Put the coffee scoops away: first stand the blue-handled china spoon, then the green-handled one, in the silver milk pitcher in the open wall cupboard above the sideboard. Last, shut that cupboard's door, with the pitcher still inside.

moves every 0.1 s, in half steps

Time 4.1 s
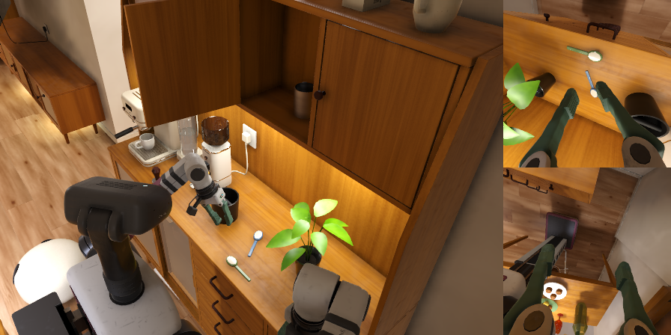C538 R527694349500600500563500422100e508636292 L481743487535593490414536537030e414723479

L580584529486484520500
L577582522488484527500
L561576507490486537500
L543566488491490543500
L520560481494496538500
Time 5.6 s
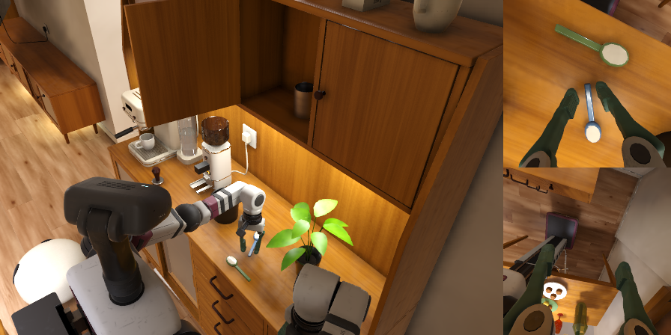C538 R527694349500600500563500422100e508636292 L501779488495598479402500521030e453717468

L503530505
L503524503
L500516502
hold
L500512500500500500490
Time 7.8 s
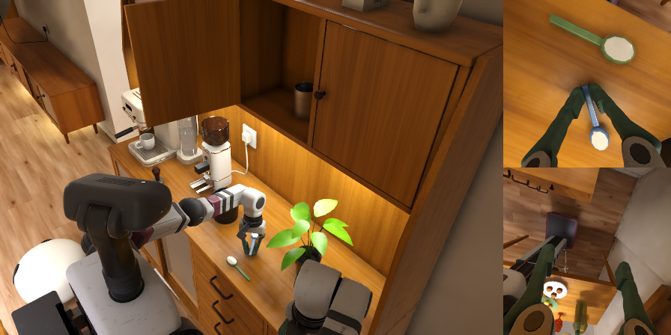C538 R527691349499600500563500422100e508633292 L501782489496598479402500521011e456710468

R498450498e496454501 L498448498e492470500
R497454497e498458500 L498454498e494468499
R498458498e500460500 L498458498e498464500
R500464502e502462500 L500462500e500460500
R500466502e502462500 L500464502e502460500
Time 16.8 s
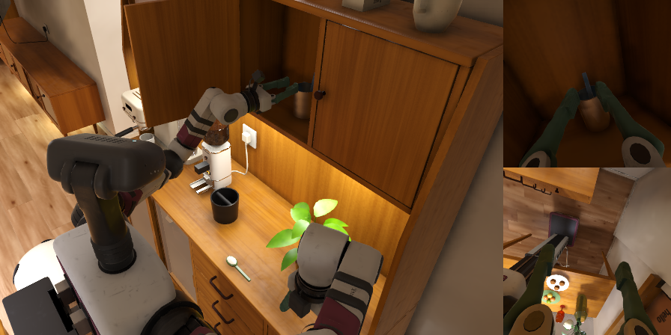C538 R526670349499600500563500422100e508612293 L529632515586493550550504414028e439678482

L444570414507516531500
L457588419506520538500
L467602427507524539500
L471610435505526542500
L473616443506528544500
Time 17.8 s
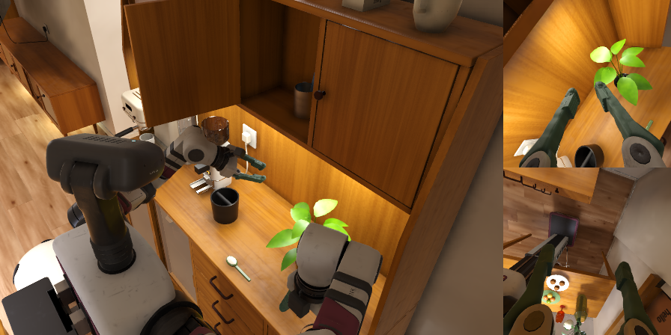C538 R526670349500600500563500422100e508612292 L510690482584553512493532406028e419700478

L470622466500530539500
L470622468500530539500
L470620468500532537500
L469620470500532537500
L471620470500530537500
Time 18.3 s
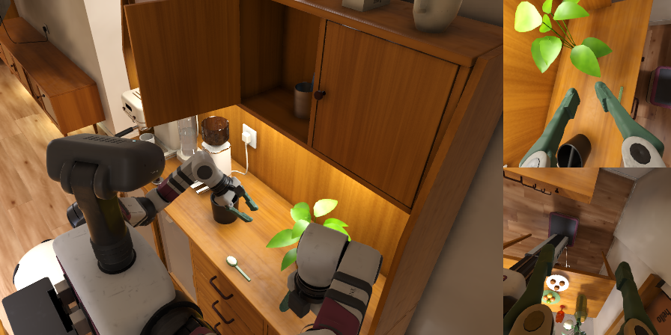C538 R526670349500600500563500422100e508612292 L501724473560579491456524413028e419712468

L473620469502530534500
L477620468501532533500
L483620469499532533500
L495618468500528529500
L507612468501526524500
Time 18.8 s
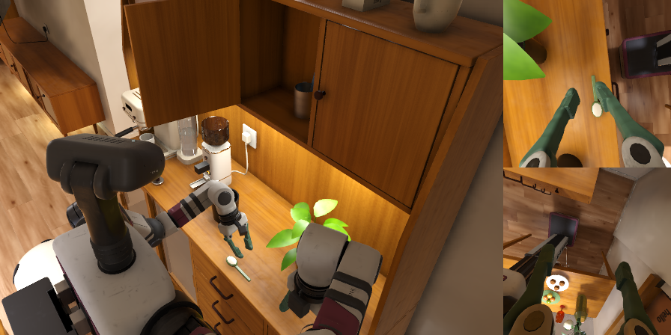C538 R526670349500600500563500422100e508612292 L496757465529593477428506431028e427722455

L511596475502518516500
L511578485502510508500
L505556495
L500532500
L497514503
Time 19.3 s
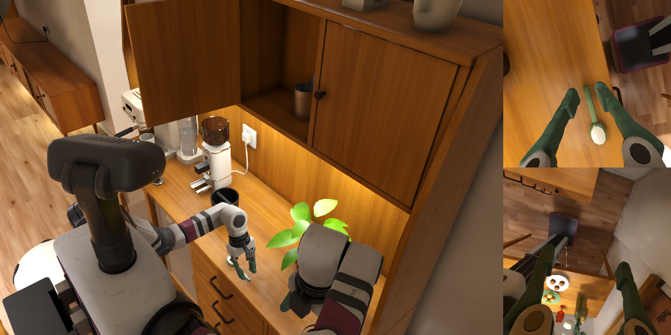C538 R527670349500600500563500422100e508612292 L498777461519595476422500438028e433723449

hold
hold
hold
L501510504
L500520510500498500494
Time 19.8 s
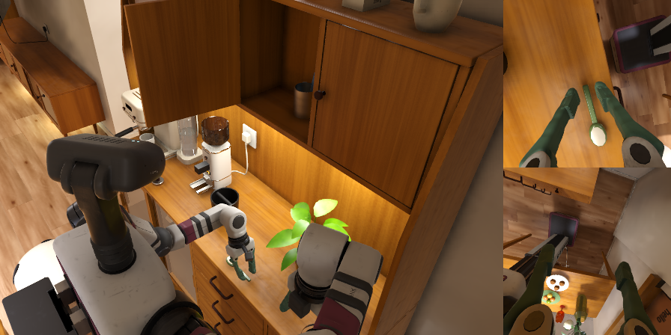C538 R527670349500600500563500422100e508612293 L498778461519595476422500438028e433723449

L500524510
L499526506
L500524502
L500516500
L500512500500500500490
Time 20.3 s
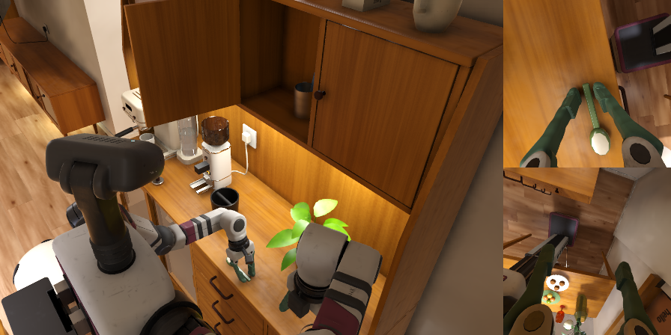C538 R526670349500600500563500422100e508612293 L498783463520595476422500437022e434722450

L500512500500500502478
hold
hold
hold
hold
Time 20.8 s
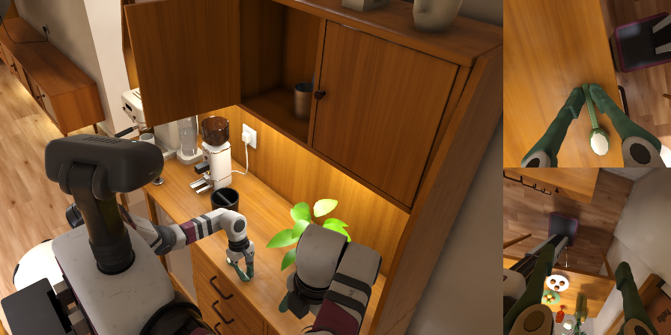C538 R526670349500600500563500422100e508612292 L498784463519595476422500437011e435722450

hold
hold
L502498500
L502484500
L500456502500500498500
L497428505499498496500
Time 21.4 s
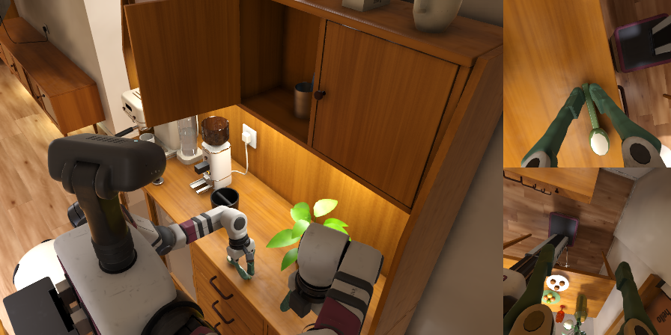C538 R527671349500600500563500422100e508612292 L499781463519595476422500437011e433722450

L496404509496492491500
L495388513495488485500
L498382517494484481500
L504380520493482477500
L513380520492482473500
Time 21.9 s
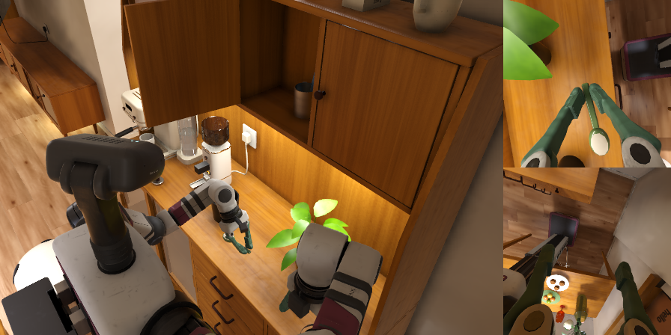C538 R526670349500600500563500422100e508612293 L498749467537590476431509428011e426719459

L522378518493480471500
L528376516493478469500
L530378516493478469500
L534378515493480467500
L536378514493480467500
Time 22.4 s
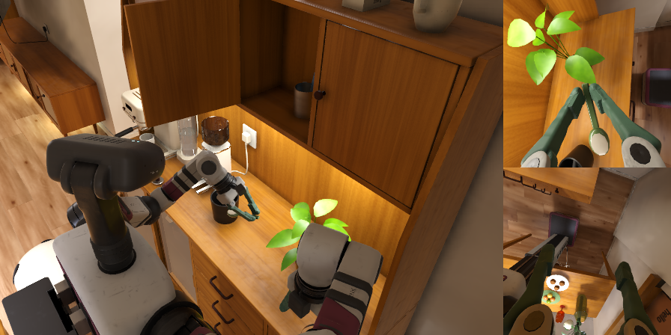C538 R526670349500600500563500422100e508612292 L505716471564574481451521415011e422709470

L536376516493478467500
L535376517492478465500
L535378517492480465500
L533376519492480463500
L531376522492480463500
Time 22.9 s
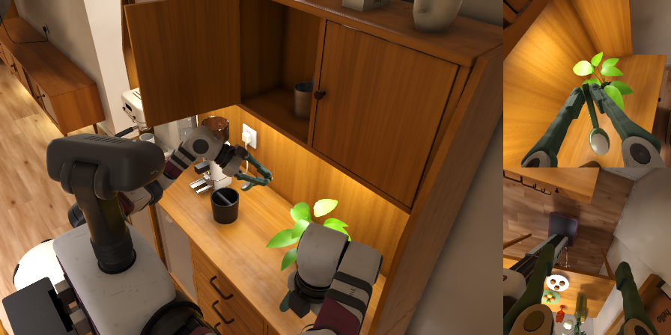C538 R527670349500600500563500422100e508612292 L514682476587549491476526406011e424697479

L531378522492480463500
L530378526492480463500
L529378530492480463500
L528376533492482463500
L526378535491482461500
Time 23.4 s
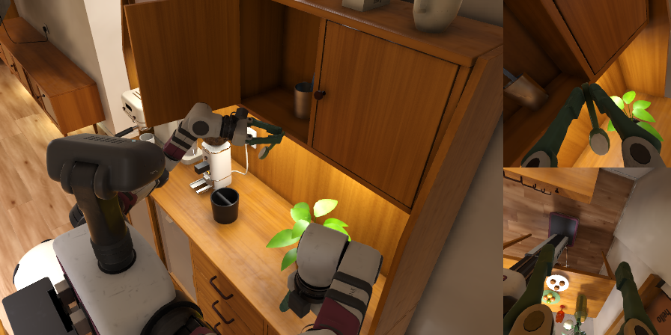C538 R527670349500600500563500422100e508612292 L523649484598517505501522402011e430685483

L524382542491482461500
L523386550491482461500
L522390561492484463500
L520396569492486465500
L516406580493486467500
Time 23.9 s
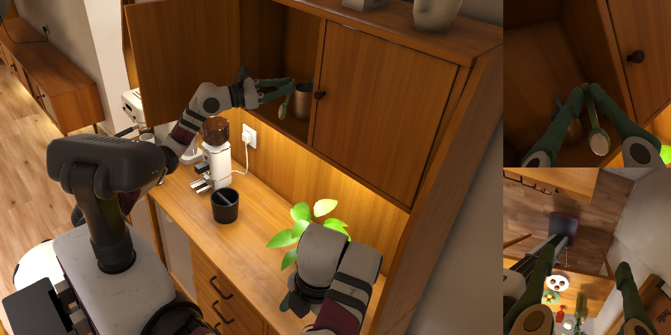C538 R527670349500600500563500422100e508612292 L529618498597484519520509403011e439673484

L514416589493486471500
L515438595495490479500
L519462594495494487500
L527484574496496493500
L533500546
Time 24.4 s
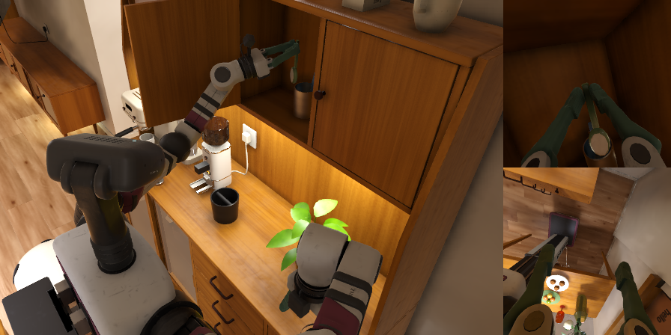C538 R526670349500600500563500422100e508612292 L533603520592470526527500404011e449660480

L530506524
L521508510
L509506502500498500500
L500502502
hold
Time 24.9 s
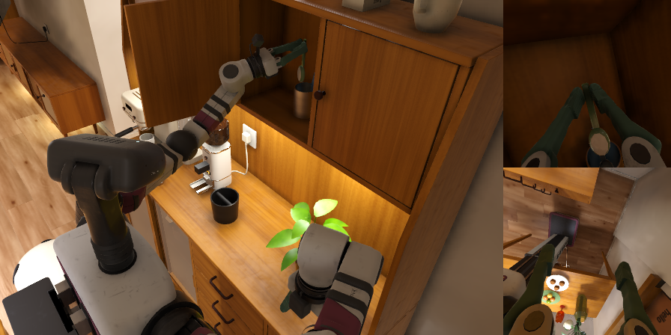C538 R527670349500600500563500422100e508612292 L538604525591469527529500404011e453657478

hold
L506502501
L513504501
L515516501
L515532501
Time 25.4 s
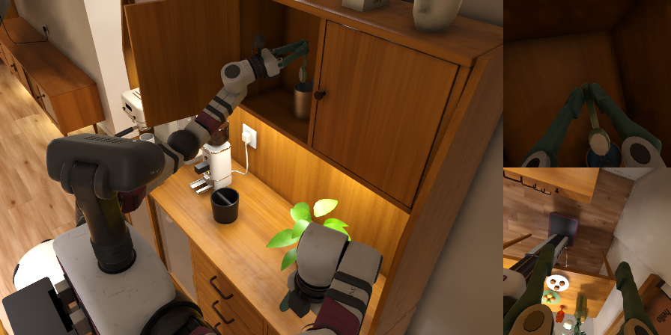C538 R526670349500600500563500422100e508612293 L540605525591469527529500404011e455657477

L509548502
L502556502
L500562502
L498562500
L498560498
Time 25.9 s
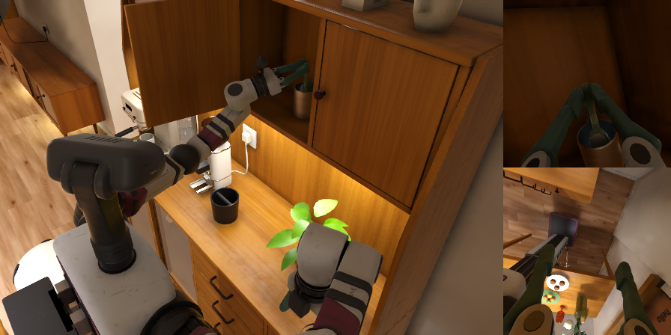C538 R526670349500600500563500422100e508612292 L541621526591469527529500404011e454670476

L500556498
L502542500
L500526500
L500514500
L500508500
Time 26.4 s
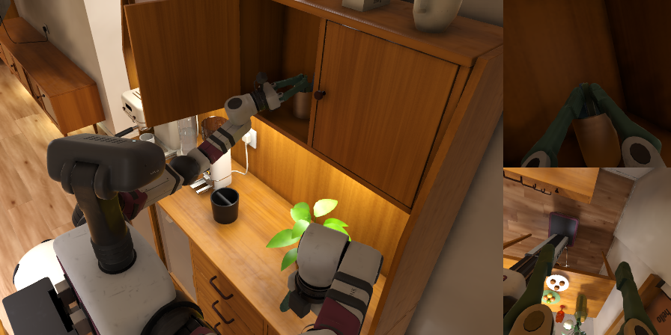C538 R527670349500600500563500422100e508612292 L541631525591469527529500404011e453677475

hold
hold
hold
L502504502498500500517
hold
hold
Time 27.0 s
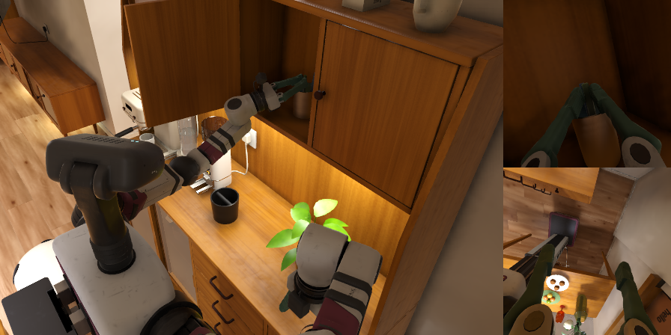C538 R526670349500600500563500422100e508612292 L541631525591469527529500404011e453677475

hold
hold
hold
hold
hold
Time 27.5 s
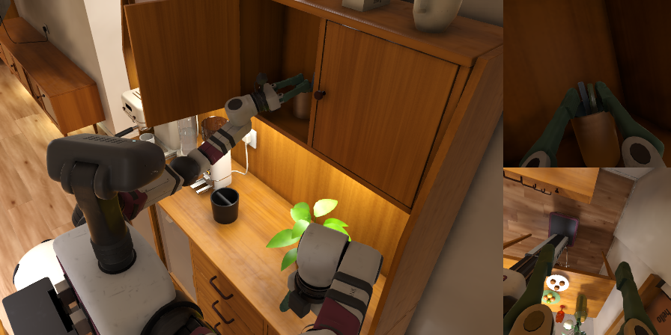C538 R526670349500600500563500422100e508612292 L542632525591469527529500404028e453678475

hold
L500500500
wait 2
L493500495
L486498491
L470496486
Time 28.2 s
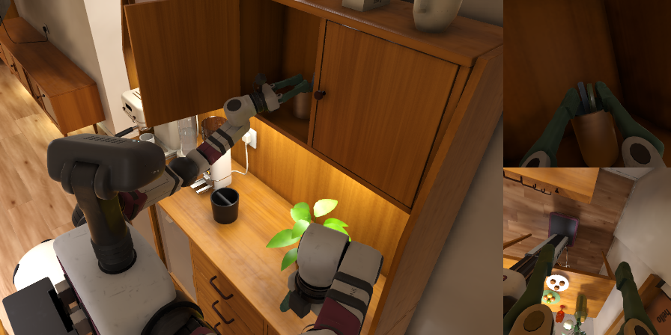C538 R527670349500600500563500422100e508612292 L541632525591469528529500404028e451679476

L456494479
L441496464500502498500
L433502447499506494500
L435526437494516491500
L440548433489526488472
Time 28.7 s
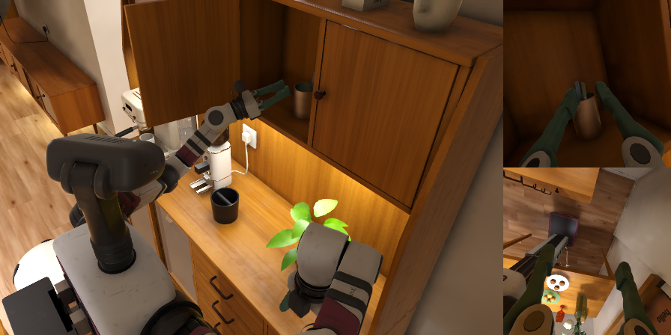C538 R526670349500600500563500422100e508612293 L525633513591466524524496403028e435690479

L447558448487530487500
L454560467486528485500
L453562482484526483500
L451564491483524481500
L444566496483522477500
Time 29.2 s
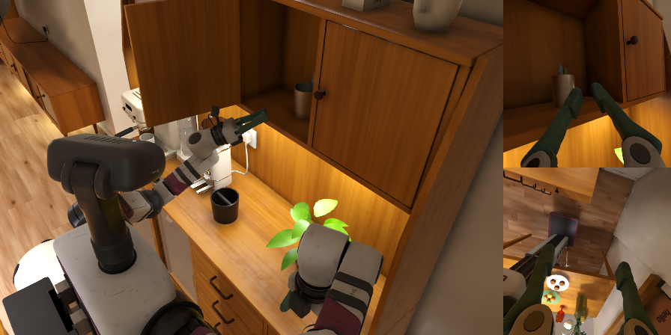C538 R527670349500600500563500422100e508612292 L511650505590456506498481402011e423708471

L435566502481522471500
L423566511478522468500
L411566522478522464500
R500500500 L401554534478522464500
L393542544478522464500
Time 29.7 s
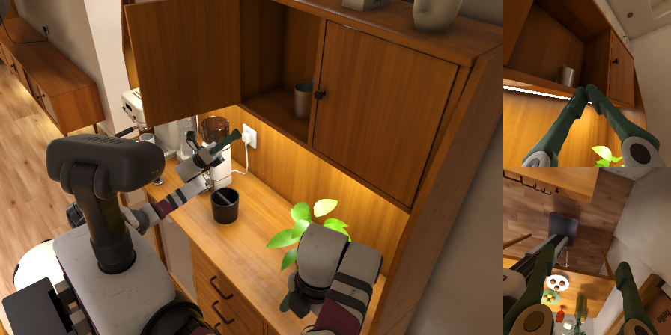C538 R527670349500600500563500422100e508612292 L489667508574433499470467411000e412718462

L386528550478522466500
L385516552478520468500
L385506552480520467500
L382498551482522467500
L381484547482524467500
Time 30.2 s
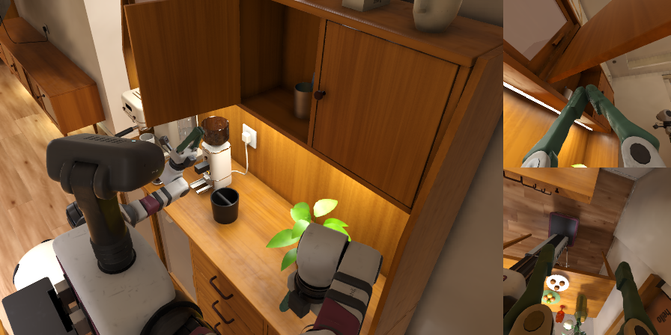C538 R526670349500600500563500422100e508612292 L458671522552414500442465427000e404715466

L386466540486526466500
L396442521492530465500
L413424503498534462500
L438422487503532467500
L460430478504526472500
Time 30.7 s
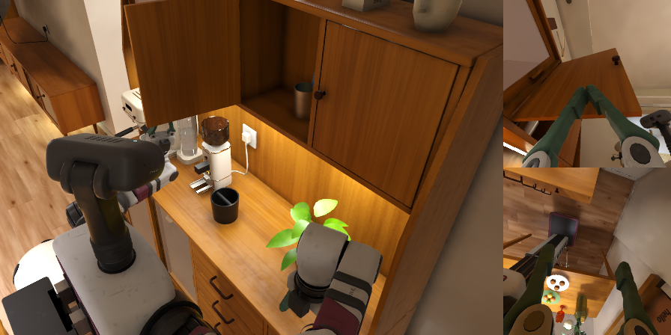C538 R526670349500600500563500422100e508612292 L433655526523403494415483450000e397707471

L477450481504518481500
L489472486504510489500
L494488493501504494500
hold
hold
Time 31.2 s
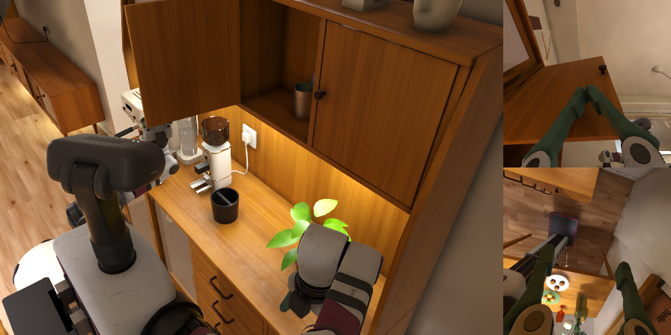C538 R527670349500600500563500422100e508612292 L430648522513401491410492458000e395705472

hold
L503498495502500500500
L506498488
L509500477504500501500
L515502466506502501500
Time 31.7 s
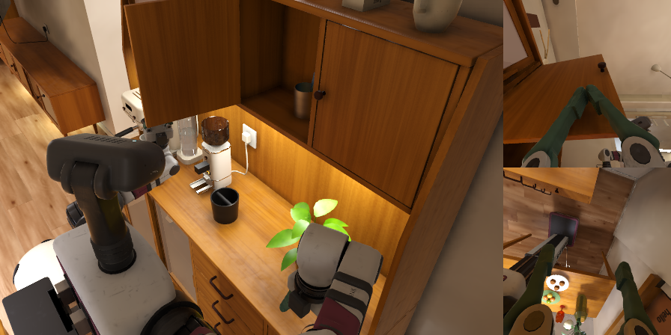C538 R527670349500600500563500422100e508612292 L431648520513401489410493457000e394706471

L521500454509502502500
L529500444509502502500
L540500434511502502500
L553500425511502504500
L568500419510500508500
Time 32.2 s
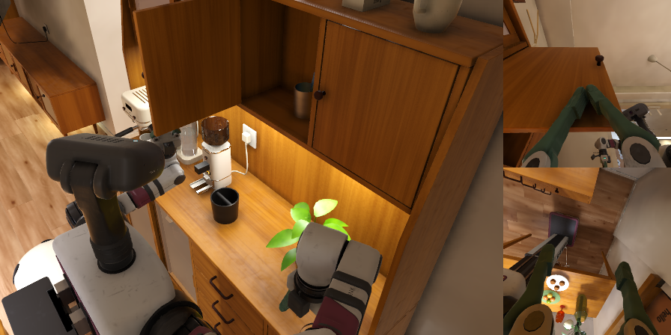C538 R526670349500600500563500422100e508612292 L440648504514403481409495459000e396712466

L580500417510498510500
L589500423509498512500
L598500433507498513500
L606502443503496516500
L612502452502494518500
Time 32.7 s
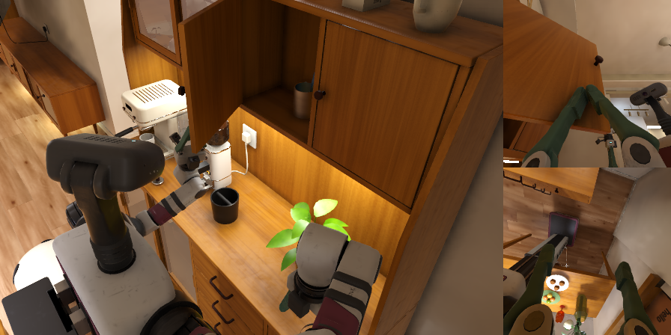C538 R526670349500600500563500422100e508612292 L465648484524406476411489456000e413722457

L615500464500494518500
L618500476498492519500
L614502489496492519500
L608502498494494518500
L598500507494494518500
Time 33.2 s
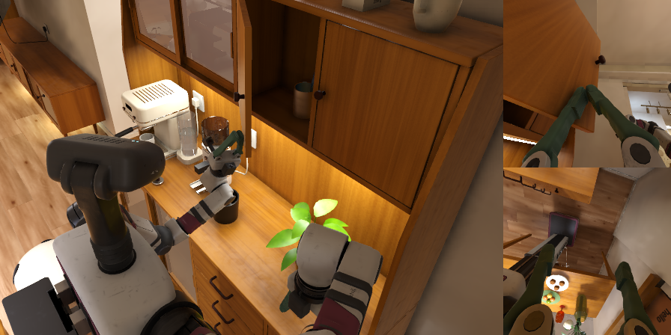C538 R527670349500600500563500422100e508612292 L496648478539410480416474452000e435722450

L589500513495494515500
L578502517495494513500
L568502520493494514500
L560502521493496514500
L552502521494496512500
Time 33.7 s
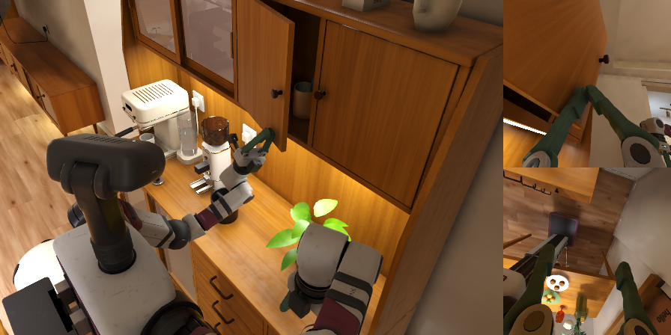C538 R527670349500600500563500422100e508612292 L516648483550414487422462449000e447715450

L543500519496496509500
L537500518495496507500
L533500517495496507500
L528500516495498507500
L523500513497498505500
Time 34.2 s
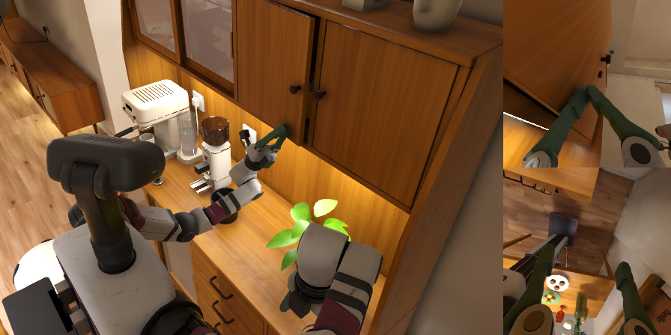C538 R527670349500600500563500422100e508612292 L526648488556418492427455449000e452710452

L517500511497498503500
L510502508
L505500505498500502500
hold
L500498500
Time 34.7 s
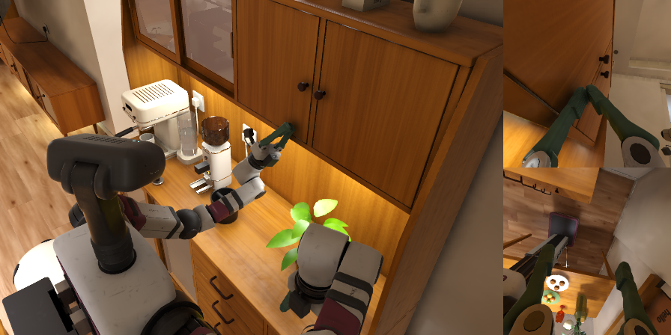C538 R527670349500600500563500422100e508612292 L529648489558419494428453449000e454708453

hold
hold
L493500495
L483502487500500500540
L465504473500500500540
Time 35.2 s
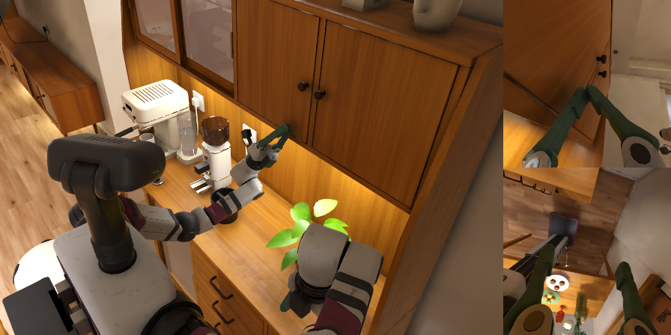C538 R527671349500600500563500422100e508612292 L526649487558419494428452449000e452710452

L448506458500500500540
L430514444500500500540
L420524436502500498540
L425530441502500498540
L442530453502500500540
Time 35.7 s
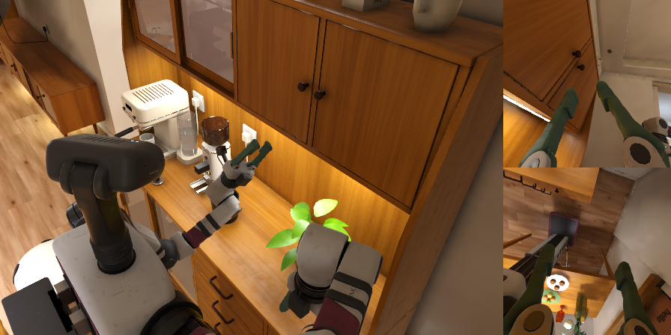C538 R526670349500600500563500422100e508612293 L508654473558419495429452448037e438725439

L462522469502502500537
L478514482
L492508492
hold
L500500500
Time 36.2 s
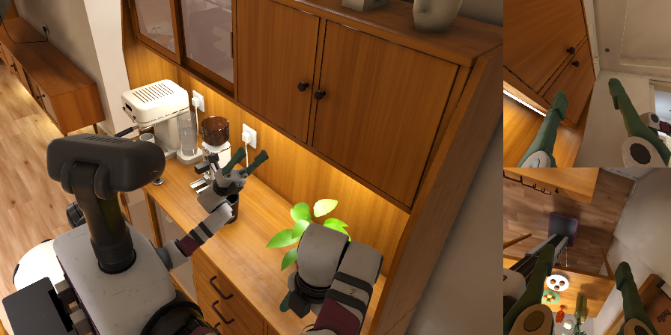C538 R527670349500600500563500422100e508612292 L503657469558419494429452449070e434729434

hold
hold
hold
hold
hold
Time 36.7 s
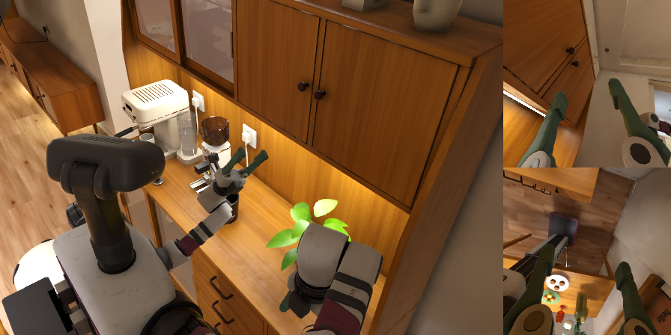C538 R527670349500600500563500422100e508612292 L503657469558419494428453449070e434729434

hold
hold
hold
hold
hold
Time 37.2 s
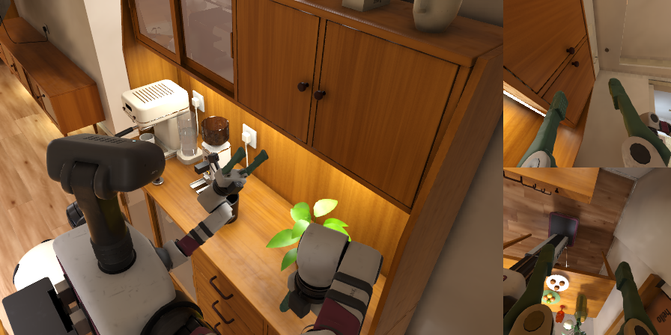C538 R527670349500600500563500422100e508612292 L503657469558419494428453449070e434729434

done
